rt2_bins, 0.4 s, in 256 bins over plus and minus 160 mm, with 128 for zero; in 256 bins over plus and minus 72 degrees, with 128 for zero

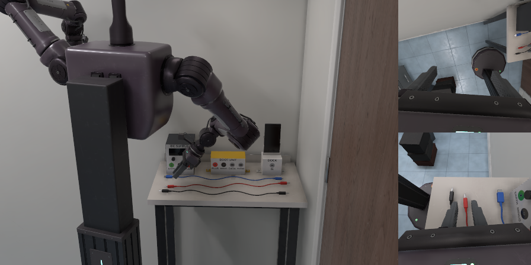R 388 -12 65, -26 59 -77, 92 40 -1, 27. L 374 415 452, 0 0 -100, 0 -100 0, 110. Base. Camera -1119 -699 874, 87 34 -35, 35 -94 -1

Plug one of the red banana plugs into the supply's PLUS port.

0 125 135 101 128 128 127 193 128 128 128 128 128 128 0 128 128 128
